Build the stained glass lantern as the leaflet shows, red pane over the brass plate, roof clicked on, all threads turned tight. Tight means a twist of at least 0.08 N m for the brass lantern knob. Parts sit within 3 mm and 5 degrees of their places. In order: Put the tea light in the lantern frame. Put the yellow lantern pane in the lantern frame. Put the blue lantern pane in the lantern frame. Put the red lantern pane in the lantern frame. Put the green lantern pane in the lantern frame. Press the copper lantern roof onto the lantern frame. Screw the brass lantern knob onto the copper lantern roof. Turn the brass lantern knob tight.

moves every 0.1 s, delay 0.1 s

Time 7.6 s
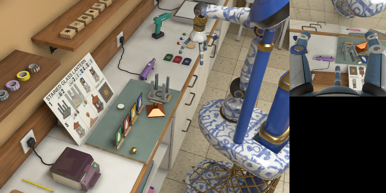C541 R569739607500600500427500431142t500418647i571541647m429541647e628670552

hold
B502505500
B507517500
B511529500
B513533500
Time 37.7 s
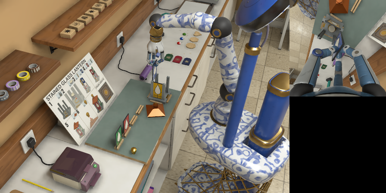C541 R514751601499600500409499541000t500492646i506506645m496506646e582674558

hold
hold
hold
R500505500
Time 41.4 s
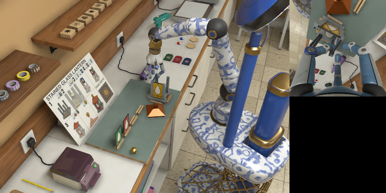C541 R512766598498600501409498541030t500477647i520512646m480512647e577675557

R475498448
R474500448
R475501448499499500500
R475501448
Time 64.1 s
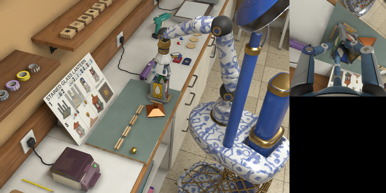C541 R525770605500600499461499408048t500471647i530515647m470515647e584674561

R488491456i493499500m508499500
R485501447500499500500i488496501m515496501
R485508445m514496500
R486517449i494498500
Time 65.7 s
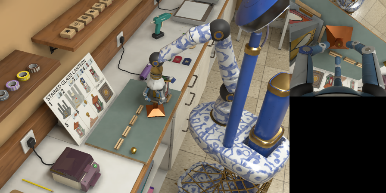C541 R515784568500600500461500408047t500469647i527516647m472516647e579674554

R501516498t500506500i495497500m505497500
R500520499t500505500i495497500m505497500
R500518499t500505500i495497500m505497500
R501512500t500505500i495497500m505497500
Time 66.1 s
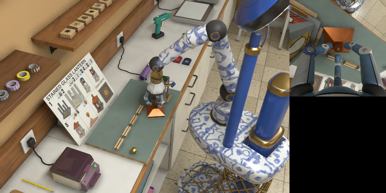C541 R515790567500600500462500408035t500475647i522513647m477513647e576676555

R501506500t500505500i495497500m505497500
R500501500500500500500t500505500i495497500m505497500
Rt500501499i499499499m501499499
Rt500515493i481489489m519489489
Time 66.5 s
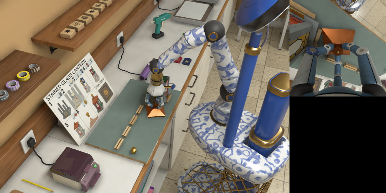C541 R515793567500600500462500408025t500480647i518510648m482510648e574676555

Rt500528482i465480473m534481473
Rt500537473i457476458m542476459
Rt500531480i462478467m538479468
Rt500524486i468480475m533482476
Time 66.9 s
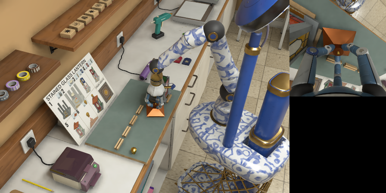C541 R515793567500600500462500408020t500484645i516510646m483509646e574676555

hold
hold
R500499500
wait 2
R500494500
R500487500m534483476
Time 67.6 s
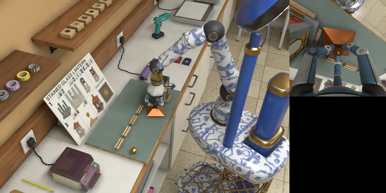C541 R515793567500600500462500408021t500483645i516510646m483509646e574676555

R500477500
R500466500
R500455501t500528483i465478470m537481471
R500448502500501500500t500531479i462476464m540479465
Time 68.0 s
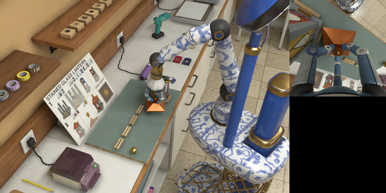C541 R515781567500600500462500408021t500483645i516510646m483509646e580674554

R501447508500503500500t500534476i459475459m542478460
R503449516500507499500
R506456529500513499500m542478460
R509465539500517500500
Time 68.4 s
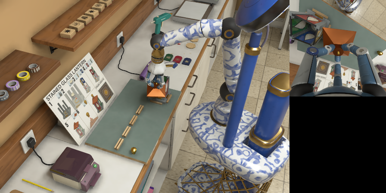C541 R516759572500600501454500411020t500484645i516510646m484509646e590672552

R511478547500520500500
R511489550500522500500
R509504543500519500500
R507514531500514500500
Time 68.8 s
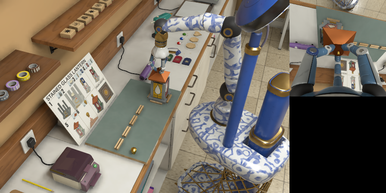C541 R521751592499600500430499429020t500484645i516510646m484509646e591671554

R504516516501507500500
R502513505
R500506501501501500500
R500501500
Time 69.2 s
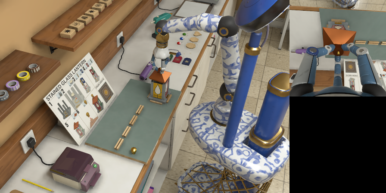C541 R522758598500600500424500435020t500484645i516510646m484509646e589672557

hold
R500499500
R500500500500499500500
R501504501499495500500
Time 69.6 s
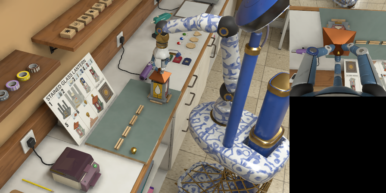C541 R522758598499600501423500436020t500484645i516510646m484509646e588672557

R501508501498492501500
R501508501498494501500
R501506500
R501505499
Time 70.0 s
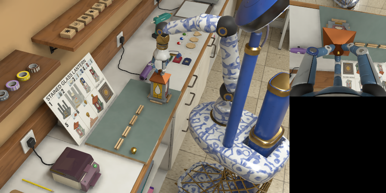C541 R522761598499600498429498430020t500484645i516510646m484509646e588672558

R500505499
R500506500
R500506500
R500506500t500533477m543479460
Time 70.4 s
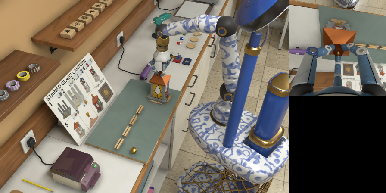C541 R522763598498600498429498430020t500484645i516510646m484509645e587673558

R500509500
R500511500
R500512500500500499500t500533476i459475461m541476461
hold
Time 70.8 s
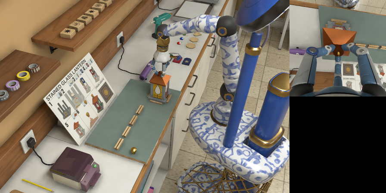C541 R523764598498600499429498430020t500484645i516510645m484510645e587672558

hold
R500508500
R500504500
R500501500
R500499500
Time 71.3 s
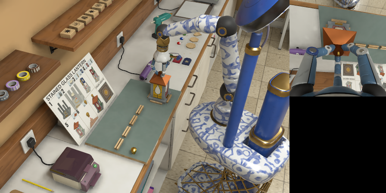C541 R523763598498600499429498430020t500484644i516510645m484509645e587673558

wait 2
Rt500526484i466480473m534481474
Rt500510496i487492494m513492494
Rt500499500i500500501m500500501
Ri501500500m500501500
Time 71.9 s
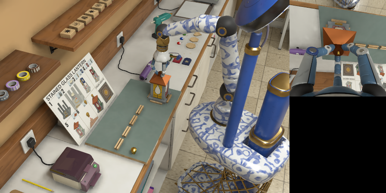C541 R523763598499600498429498430022t500483645i516511646m483510646e587673558

R500500500t500499499i501500499m499501499
Rt500499499i501501499m499501499
Rt500494500i505503500m496502500
Rt500486501i511506500m490506500
Rt500488501i510505500m491505500
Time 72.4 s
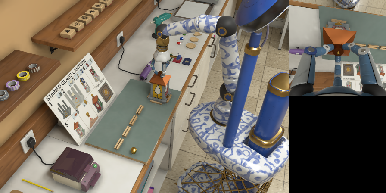C541 R523763598499600498429498430029t500479645i519512646m480511646e587673558

Rt500493501i506503500
hold
hold
hold
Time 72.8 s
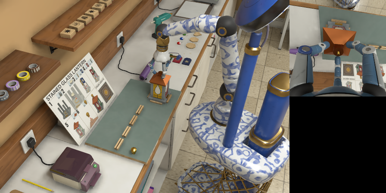C541 R523763598499600499429498430050t500467646i528517646m471516646e587673558

hold
R500499500
R500494500
R500487499
R498477495500499500500
R495471488500497500500
